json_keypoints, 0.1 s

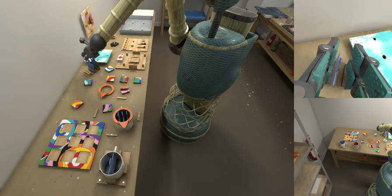R 694 -484 139, 19 -73 -66, -96 -27 1, 24. Base. Camera 902 419 682, -41 -50 -76, -78 62 1
{"arm": {"points": [671.4, -397.0, 218.2, 715.4, -478.5, 138.8, 673.2, -490.1, 139.4]}, "base": [0.0, 0.0, 0.000]}

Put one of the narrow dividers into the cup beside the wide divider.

{"arm": {"points": [672.8, -402.9, 201.8, 717.1, -484.4, 122.5, 674.8, -496.1, 123.1]}}
